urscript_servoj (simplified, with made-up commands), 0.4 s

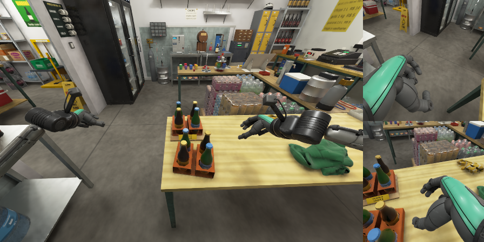R joints 11 91 -17 132 47 -49 104, 465 -270 256, 31 47 -83, 83 -55 0, 58, tips 15 10 124, 23 84 125, 6 83 125, -10 41 66, -21 40 59. L joints 16 54 -5 111 34 -65 85, 562 351 249, 48 -43 -76, -66 -75 0, 25, tips 17 -19 106, 17 -75 107, 6 -44 74, -10 -40 66, -21 -39 59. Torso joints 344. Base. Camera 105 -3 594, 79 -3 -61, -4 -100 0
right: servoj([0.1999, 1.5808, -0.2955, 2.3080, 0.8185, -0.8624, 1.8172])
right: rq_move(100)
right: set_thumb([0.015, 0.010, 0.124])
right: set_index([0.023, 0.084, 0.125])
right: set_middle([0.006, 0.083, 0.125])
right: set_ring([-0.010, 0.041, 0.066])
right: set_little([-0.021, 0.040, 0.059])
left: servoj([0.2760, 0.9438, -0.0933, 1.9434, 0.5944, -1.1297, 1.4900])
left: rq_move(189)
left: set_thumb([0.017, -0.019, 0.106])
left: set_index([0.017, -0.075, 0.107])
left: set_middle([0.006, -0.044, 0.074])
left: set_ring([-0.010, -0.040, 0.066])
left: set_little([-0.021, -0.039, 0.059])
set_torso([0.344])
set_base([0.000, 0.000, 0.0000])

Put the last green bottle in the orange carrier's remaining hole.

right: servoj([0.1993, 1.5932, -0.2976, 2.3010, 0.8309, -0.8406, 1.8101])
right: set_index([0.024, 0.084, 0.125])
left: rq_move(187)
left: set_thumb([0.016, -0.019, 0.106])
left: set_index([0.017, -0.076, 0.107])
set_base([0.000, 0.000, -0.0002])
